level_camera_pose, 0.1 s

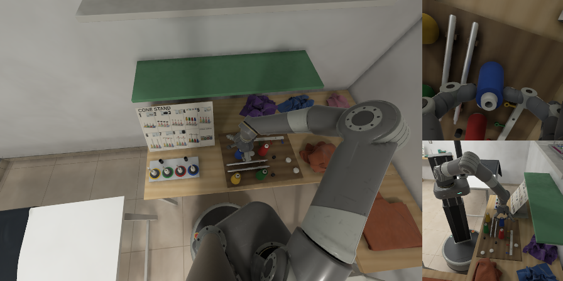R 173 891 364, 0 100 0, -35 0 94, 35, tips 0 -34 160, 30 115 165, 0 24 159, -30 108 170. Base. Head 59 64. Camera 976, 0 90 44, 100 0 0
R543723341500600500465500594035t500500500i500500500m500500500r500500500 B500500500 E500500

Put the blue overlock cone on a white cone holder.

R543723341500600500465500594020t500505497i500492505m500493499r500501499 E499500
